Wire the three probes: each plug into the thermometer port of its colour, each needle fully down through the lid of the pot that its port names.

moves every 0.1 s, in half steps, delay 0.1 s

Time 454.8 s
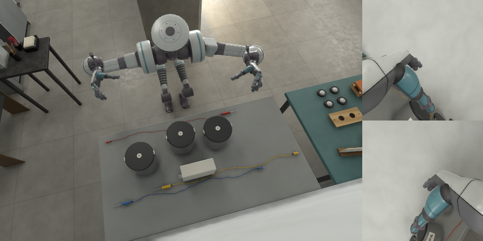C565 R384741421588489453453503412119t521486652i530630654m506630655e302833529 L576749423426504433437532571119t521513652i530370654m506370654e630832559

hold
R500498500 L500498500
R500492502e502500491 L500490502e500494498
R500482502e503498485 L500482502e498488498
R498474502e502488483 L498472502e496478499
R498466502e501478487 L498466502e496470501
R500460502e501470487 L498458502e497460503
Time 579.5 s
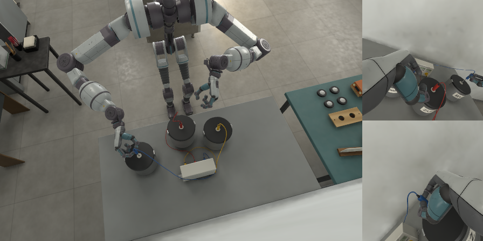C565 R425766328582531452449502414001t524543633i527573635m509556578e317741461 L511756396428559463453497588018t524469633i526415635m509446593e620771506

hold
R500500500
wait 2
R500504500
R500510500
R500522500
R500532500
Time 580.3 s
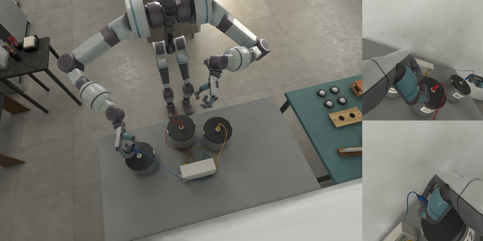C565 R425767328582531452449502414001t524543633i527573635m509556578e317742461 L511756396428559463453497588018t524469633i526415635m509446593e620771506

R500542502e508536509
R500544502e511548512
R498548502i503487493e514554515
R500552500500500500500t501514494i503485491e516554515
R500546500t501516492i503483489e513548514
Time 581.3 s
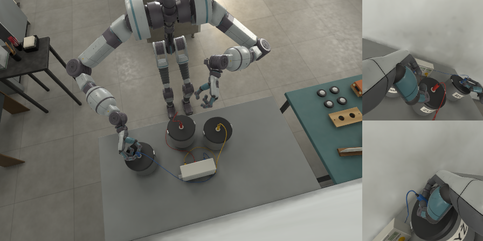C565 R424781328582531452449502414000t526544633i528573635m509556578e321756465 L512756396428559463453497588018t524469633i526415635m509446593e620771506

R501518504
hold
hold
hold
Rt501520489i504480489
Rt500508496i502491496
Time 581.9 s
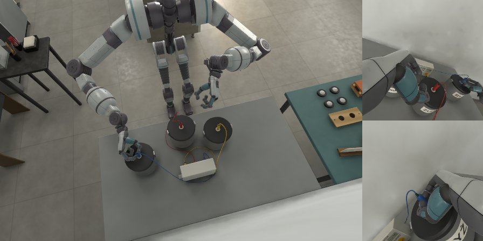C565 R424781328582531452449501414000t527544634i527574636m509556578e321757465 L512757396428559463453497588018t524469633i526415635m509446593e620771506

Rt500499500i500499500
R500514508i500500499
Rt500497500i500500499
R505500503t500497500i500500499
Rt500497500i500501499
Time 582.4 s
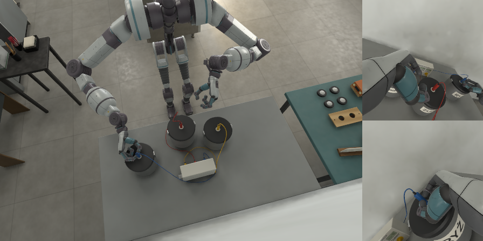C565 R424783328582531452449502414002t527543633i527576637m509556578e321757465 L511756396428559463453497588018t524469633i526415635m509446593e620771506

Rt499494500i499504499m500499503
Rt499491501i499507499m500499508
Rt498491502i498509499m500498509
Rt498494500i499506499m500499509
Ri500501500m500500506
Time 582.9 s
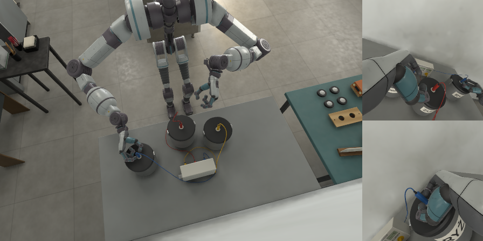C565 R425783329582531452449502414015t526534634i525584635m509554586e321758465 L511756396428559463453497588018t524469633i526415635m509446593e620771506

hold
R500500500m500501503
R500498500i500499500
R498494500m499501503
R498494500m500500501
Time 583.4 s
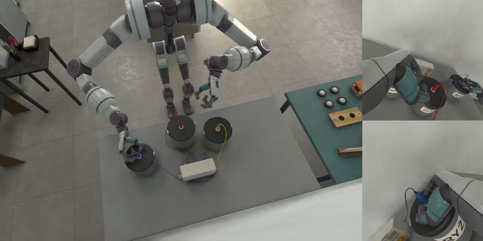C565 R425783329582531452449502414018t524531633i525585635m509554593e321757465 L511756396428559463453497588018t524469633i526415635m509446593e620771506

R493492504
R488492509m500500499
R475488516m500500499
R464484522
R451476531500500502500e468462540
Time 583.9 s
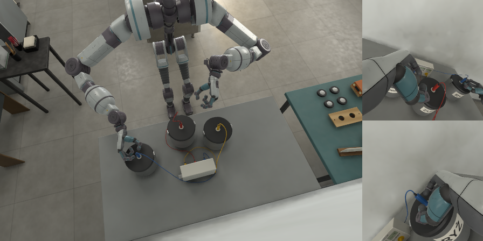C565 R422781330582531452449502414018t524531633i525585635m509555593e319754467 L511756396428559463453497588018t524469633i526415635m509446593e620771506

R448470542503502503500e460438541
R452464553506502507500e455406536
R460460562506504511500e453374531
R468458568510506516500
R473456573512508520500
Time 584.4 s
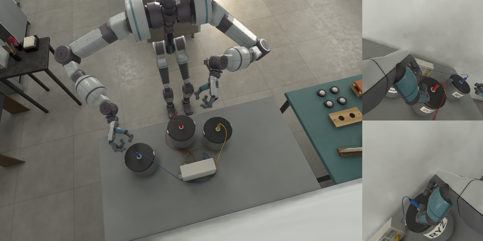C565 R411774340580534451448502415018t524531633i525585635m509555593e309736476 L511756396428559463453497588018t524469633i526415635m509446593e620771506

R477460573512508518500
R479464566512506516500
R486474548509504512500
R490482531506502509500
R493494516
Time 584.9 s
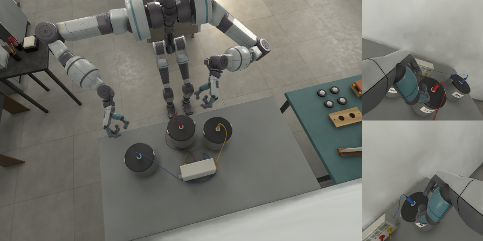C565 R405765358571550450442502419018t524531633i525585635m509555593e305699480 L511756396428559463453497588018t524469633i526415635m509446593e620771506

R495496505502500502500
R498500500
hold
hold
hold
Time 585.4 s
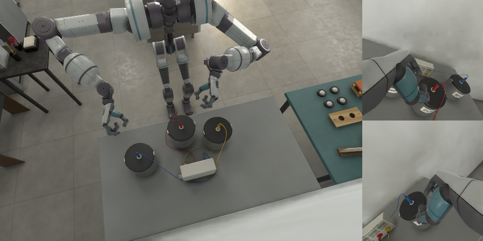C565 R404764360569553451441502419018t524531633i525585635m509555593e305694481 L511756396428559463453497588018t524469633i526415635m509446593e620771506

hold
hold
hold
hold
hold
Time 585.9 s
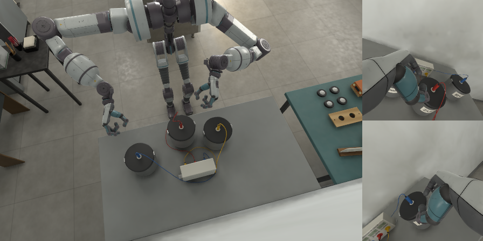C565 R404764360569553451441502419018t524531633i525585635m509555593e305694481 L511756396428559463453497588018t524469633i526415635m509446593e620771506

hold
hold
hold
hold
hold
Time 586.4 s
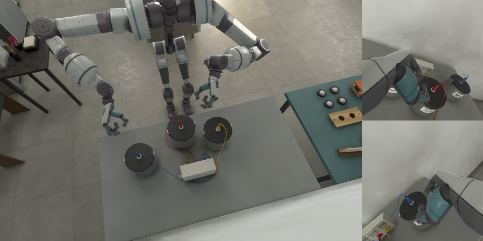C565 R404764360569553451441502419018t524531633i525585635m509555593e305694481 L511756396428559463453497588018t524469633i526415635m509446593e620771506

done
